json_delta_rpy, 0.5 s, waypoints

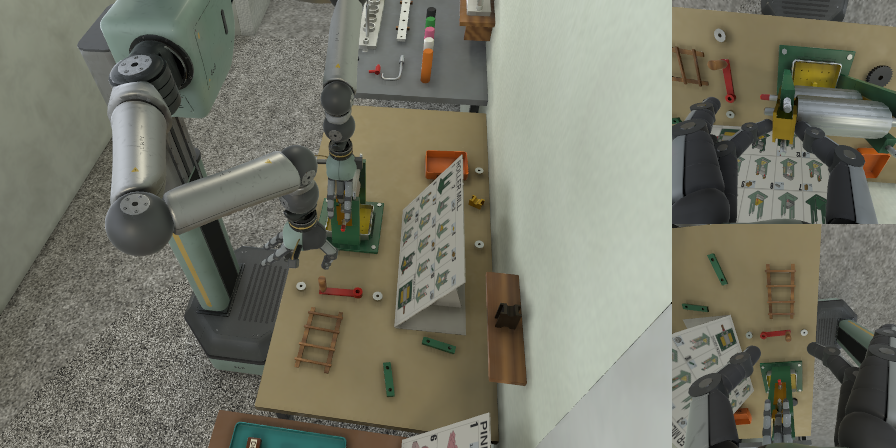R 392 -370 321, 0 0 -100, -100 0 0, 54, tips 0 -37 145, 23 100 131, 0 35 146, -23 102 129. L 427 -82 242, 1 -2 -100, 0 100 -2, 23, tips 0 21 144, 23 -78 145, 0 -20 146, -23 -87 141. Base. Camera 595 -995 1277, -13 61 -78, 99 15 -5

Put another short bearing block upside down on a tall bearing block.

{"right": {"position": {"x": 0.0, "y": -0.1, "z": 0.0}, "thumb": {"thumb_x": 0.0, "thumb_y": -0.3, "thumb_z": 0.0}, "index": {"index_x": 0.0, "index_y": 2.8, "index_z": -2.6}, "middle": {"middle_x": 0.0, "middle_y": -0.2, "middle_z": 0.1}, "ring": {"ring_x": 0.0, "ring_y": -0.1, "ring_z": 0.3}}, "left": {"position": {"x": 0.0, "y": 0.2, "z": -0.1}, "rotation": {"roll": -0.1, "pitch": 0.0, "yaw": 0.0}, "grip": 0.25, "thumb": {"thumb_x": 0.0, "thumb_y": 6.4, "thumb_z": 0.0}, "middle": {"middle_x": 0.0, "middle_y": -2.6, "middle_z": -0.2}, "ring": {"ring_x": 0.0, "ring_y": -0.2, "ring_z": 0.8}}}
